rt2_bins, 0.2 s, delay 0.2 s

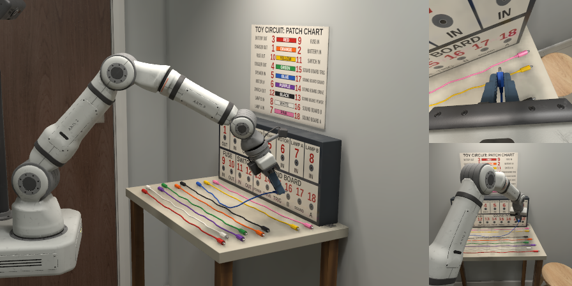R 757 -102 103, 49 3 -87, 7 -100 0, 12. Base. Camera 327 -1771 592, 14 97 -20, 99 -14 1

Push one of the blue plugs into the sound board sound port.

0 141 135 117 128 128 147 254 128 128 128
